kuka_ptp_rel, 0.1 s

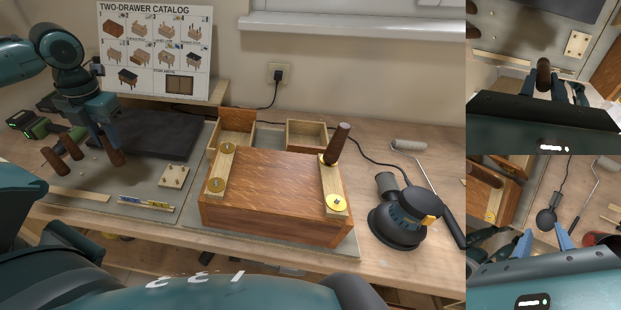R joints 106 49 -91 88 104 -85 -12, 534 -226 311, 18 24 -95, 79 -61 0, 44. L joints 88 98 -82 117 92 -95 35, 314 461 207, 0 1 -100, 26 -96 -1, 27. Torso joints 490. Base. Head 26 45. Camera 102 36 541, 63 31 -71, 44 -90 0

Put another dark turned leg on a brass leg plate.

L: PTP_REL {A1 0.13, A2 -2.77, A3 1.19, A4 1.98, A5 0.83, A6 -1.04, A7 4.83}
L: GRIP(0.3)
